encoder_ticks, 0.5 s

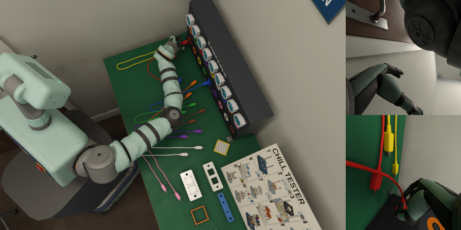R joints 85 33 -62 69 38 -53 7, 770 -76 846, 70 -40 -59, 50 87 0, 3, tips 15 27 90, 16 49 91, 5 36 59. L joints -30 23 -18 144 0 80 27, 238 229 1001, 48 -50 72, -5 -83 -55, 81, tips 13 10 103, 18 -89 104, 3 -90 105. Torso joints 137. Base. Camera 187 -480 1875, 24 20 -95, 63 -78 0
3010,2429,1345,2834,2485,1449,2124,3,15,27,90,16,49,91,5,36,59,1706,2315,1844,3685,2047,2953,2360,81,13,10,103,18,-89,104,3,-90,105,137,0,0,2048

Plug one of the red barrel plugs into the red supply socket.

3008,2429,1345,2835,2484,1450,2125,0,17,47,78,20,30,77,5,36,57,1706,2315,1844,3684,2047,2953,2360,81,13,10,103,18,-89,104,3,-90,105,137,0,0,2048
